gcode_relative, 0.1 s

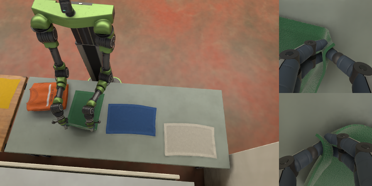R 631 -119 893, 9 0 -100, -91 -42 -8, 0, tips 0 -5 141, 12 6 144, -12 8 145. L 632 119 892, 9 0 -100, 98 17 9, 0, tips 0 6 145, 12 -5 147, -12 -5 147. Base. Camera 1009 541 2599, -40 -2 -91, -9 100 2

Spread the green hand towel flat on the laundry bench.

T1 G91 G1 X3.8 Y0.4 Z-3.4
T2 G91 G1 X3.8 Y0.4 Z-3.4
